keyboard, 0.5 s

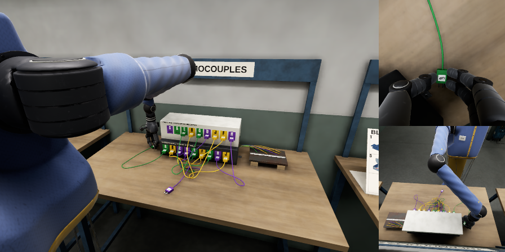R -246 645 1247, 2 100 4, -58 -3 82, 19, tips 0 -21 176, 15 20 177, -15 20 178. Base. Camera 667, -1 38 92, 100 2 0

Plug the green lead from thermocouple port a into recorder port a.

> a2 r40 s5 q2 x15
